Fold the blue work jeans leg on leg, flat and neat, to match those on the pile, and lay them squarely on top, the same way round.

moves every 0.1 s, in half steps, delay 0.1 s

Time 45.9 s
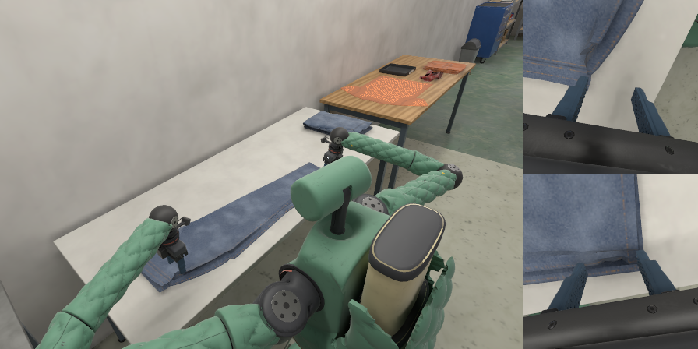C534 R574725592485598512568501573064e694702534 L416711429499600500575501433057e382667308

R480494523493504491497
R478500525491504489500
R474500526493504491500
R476504522493504491500
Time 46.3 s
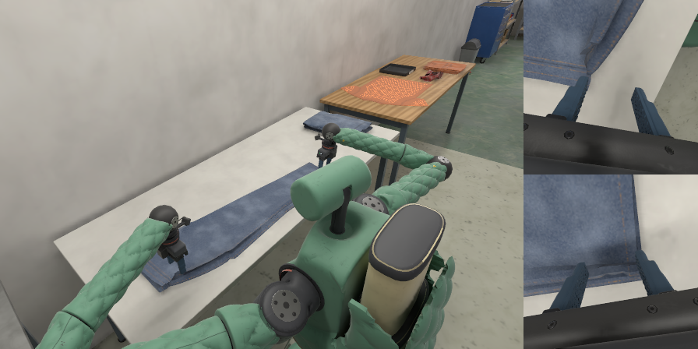C534 R569725598493600506570501571061e687697544 L416711429499600500575501433057e382667308

R481508519493504491500
R485512513494502494500
R489516507496500496500
R494518504
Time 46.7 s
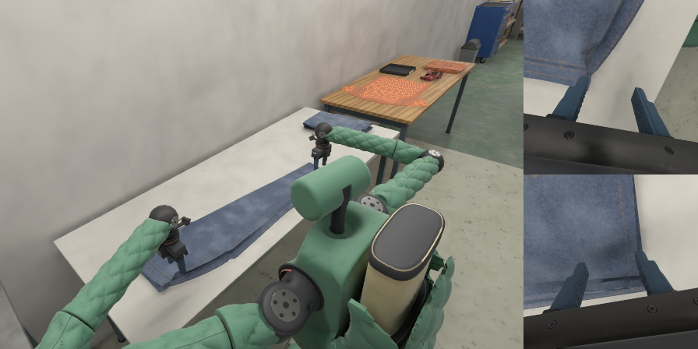C534 R565728602498600501572501570061e681693552 L416711429499600500575500433057e382667308

R496518504500500498500
R498510502500500498500
R498500498
hold
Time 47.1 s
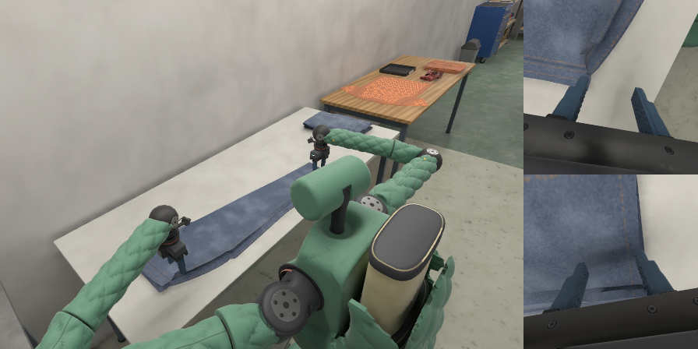C534 R564732603500600500572500570061e680693553 L416711429499600500575501433057e382667308

hold
R500498498
R500504498
R500510496
R498514496
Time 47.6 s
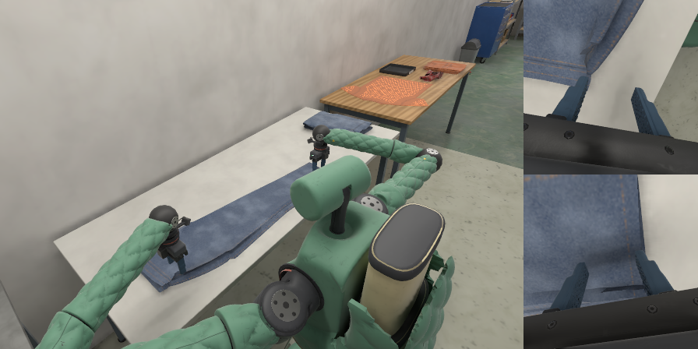C534 R564732602500600500572500570061e680692553 L416711429499600500575501433057e382667308

R498516496
R498514496
R498512496
R498508496500500500497
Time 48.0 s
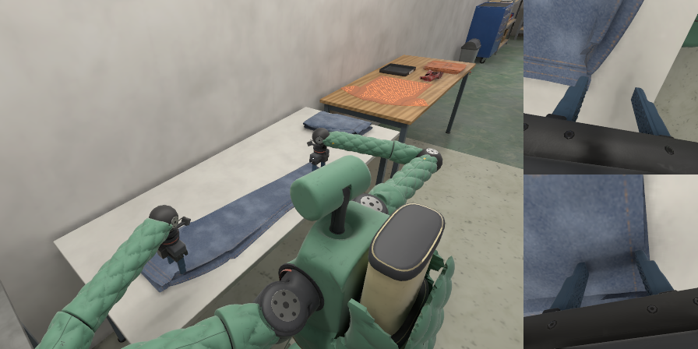C534 R564736602500600500572500570061e680692553 L416711429499600500575501433057e382667308

R500504496500500500496
R500504498500500500509
R500502498
hold
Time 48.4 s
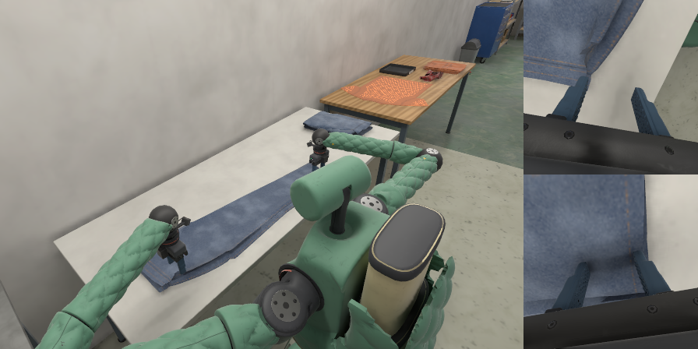C534 R564737602500600501572499570058e680692553 L416711429499600500575501433057e382667308

hold
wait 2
R500502496498500500497
R496502494
R495502492500500500497
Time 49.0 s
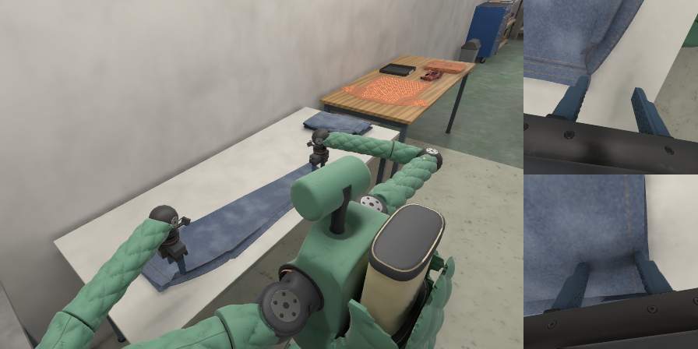C534 R564737602500600500572500570057e680692553 L416711429499600500575501433057e382667308

R495502492
R495502490500500502497
R493502489
R493502489498500500497
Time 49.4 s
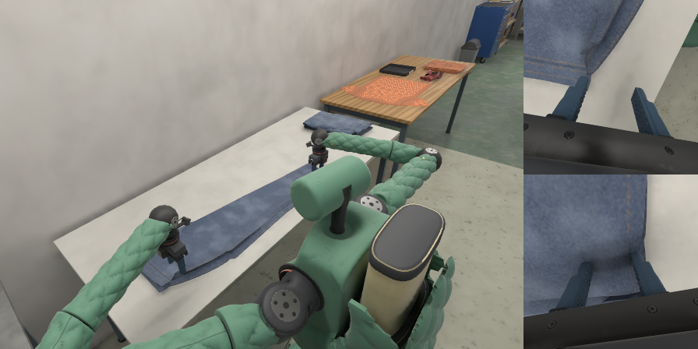C534 R563737601500600501572500570052e679692554 L416711429499600500575501433057e382667308

R493502489
R493502489500500500497
R493502489
R495500490500500502497
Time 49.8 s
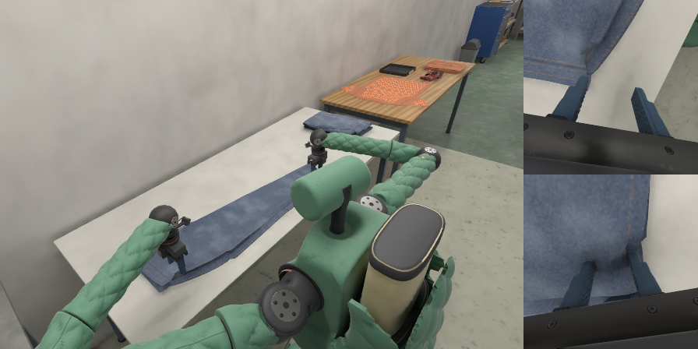C534 R561737599500600501572499570046e679692554 L416711429499600500575501433057e382667308

R495502490
R495502492498500500497
hold
R496502496500500500497
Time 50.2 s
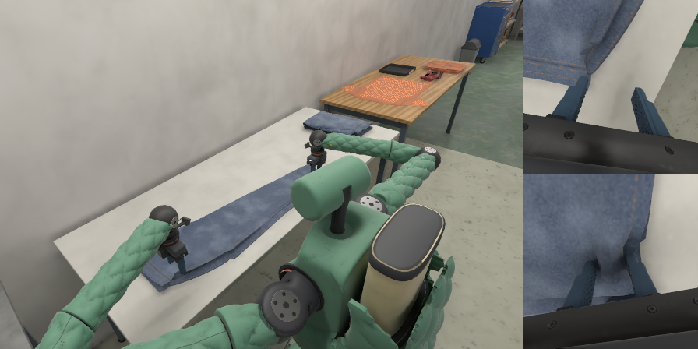C534 R560736598500600501572500570040e678692555 L416711429499600500575501433057e382667308

hold
R500502496500500502497
hold
R500500496500500500497
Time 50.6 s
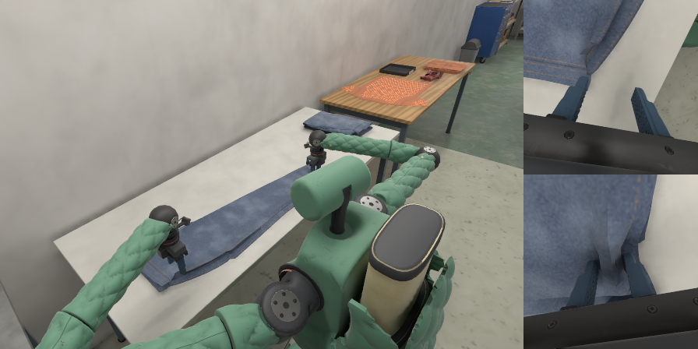C534 R560737598500600501572500570035e678691555 L416711429499600500575501433057e382667308

hold
R500502498498500500497
hold
R500502498500500500497
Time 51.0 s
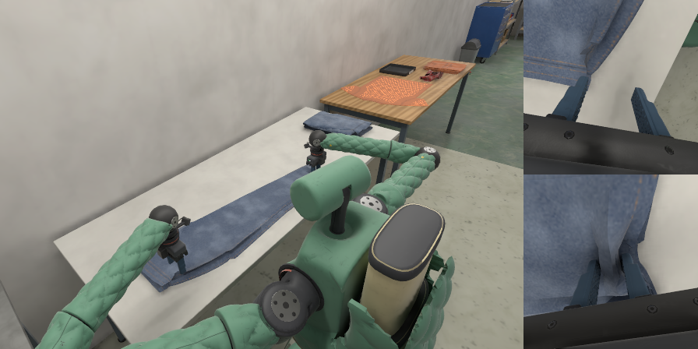C534 R560736598500600500572500570030e678691555 L416711429499600500575501433057e382667308

hold
R500502496500500500497
hold
R500502498500500500497
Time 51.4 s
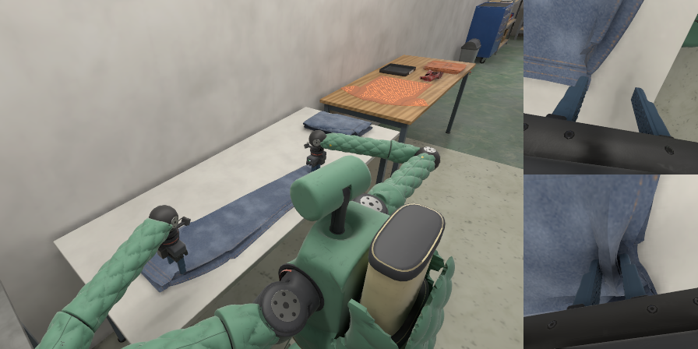C534 R560737598500600500572500570025e678691555 L416711429499600500575501433057e382667308

hold
R500502498500500500497
hold
R500500498500500502497
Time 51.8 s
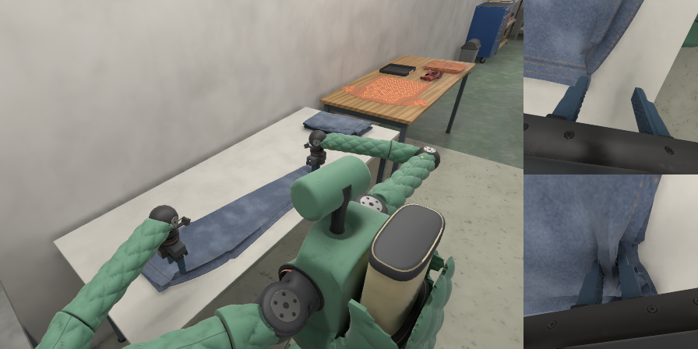C534 R560737598500600501572500570020e678691555 L416711429499600500575501433057e382667308

hold
R500502498500500500497
hold
R500502498500500500497
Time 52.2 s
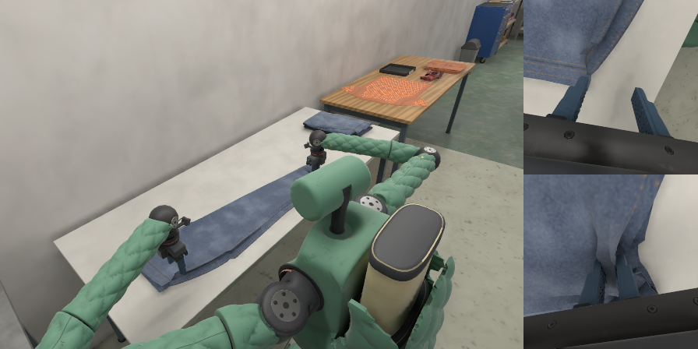C534 R560737598499600500571500570016e678691555 L416711429499600500575501433057e382667308

hold
R502502498500500500497
hold
R500502498500500500497
hold
R502502498500502500497
hold
R500500498500500500500
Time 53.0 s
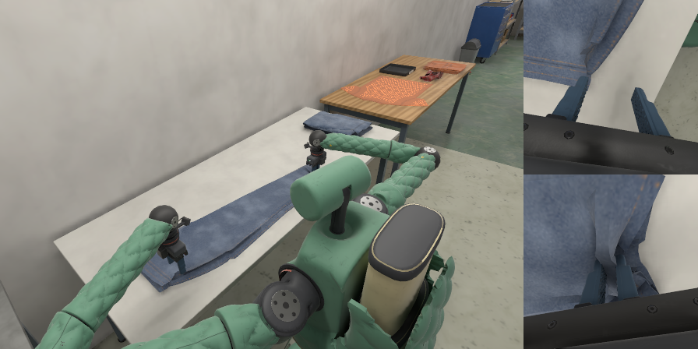C534 R560737598500600500572500569014e678691555 L416711429499600500575501433057e382667308

hold
R502502498500500500497
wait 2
R494494504500498500500
R487486509500496500500
R481480513500496500500
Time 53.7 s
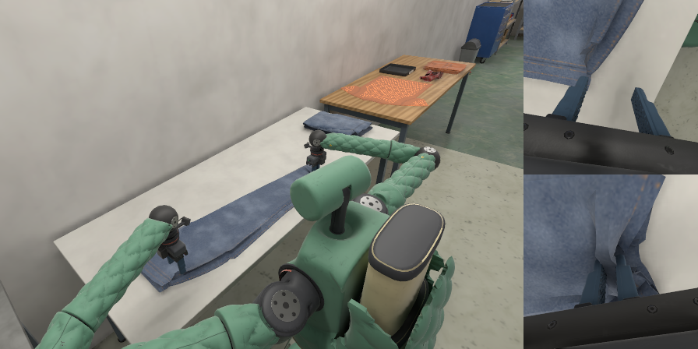C534 R559736598499600500571500570014e678691555 L416711429499600500575501433057e382667308

R479474511500496498497
R479468507500496498500
R482464505502496498500
R480460505
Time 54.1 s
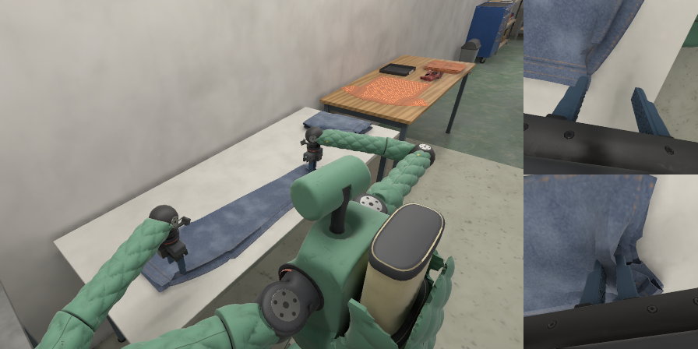C534 R555732601501600500569500572014e673690559 L416711429499600500575500433057e382667308

R478460500504496498500
R478456496504496496500
R478454492504496496500
R481454487504498496500
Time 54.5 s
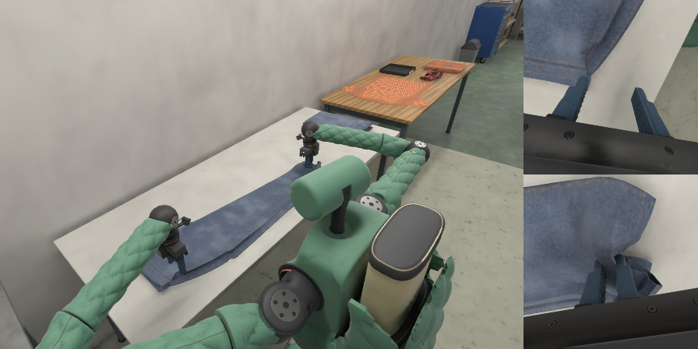C534 R551724601502600502567497574014e669687564 L416711429499600500575501433057e382667308

R483452481506498496497
R483450479506500494497
R482450477506500494500
R478452474506500494500
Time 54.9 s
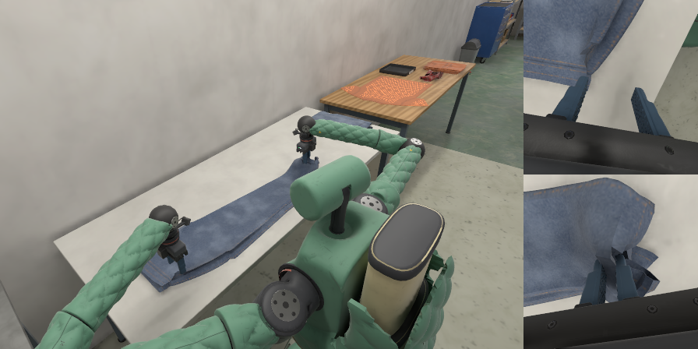C534 R547714598505600506566492574014e664685567 L416711429499600500575501433057e382667308

R478454472506500494500
R476454470506500494500
R476454470506500494500
R474454468506500494500
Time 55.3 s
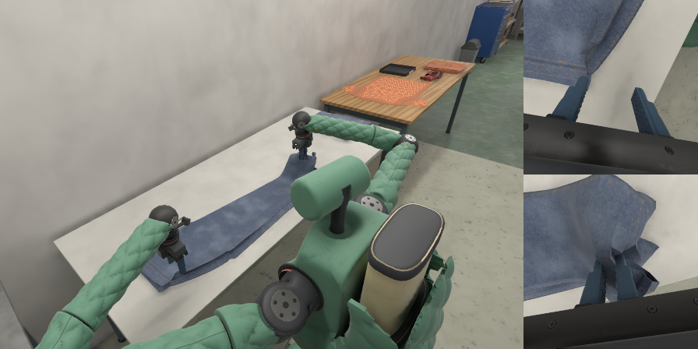C534 R542705593509599511566486574014e658682571 L416711429499600500575500433057e382667308

R474458468507500492500e458474525
R472460466507500492500e454468525
R470458464507500492500
R472464466507500492497e454460521
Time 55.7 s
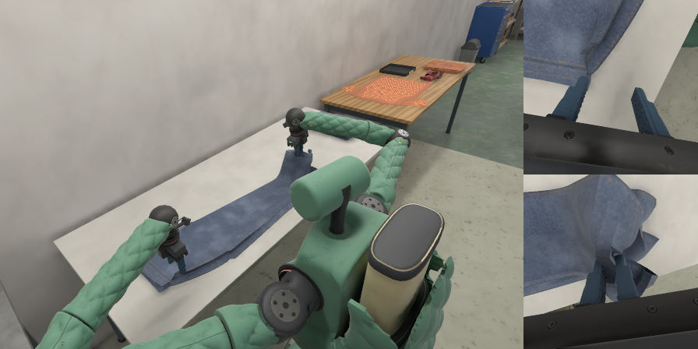C534 R536696587514598516565479573014e650677576 L416711429499600500575500433057e382667308

R472468466508500495500e457450515
R472470466508500495500e459446513
R474478466506500494500e459450511
R474484468506500494500e457450509
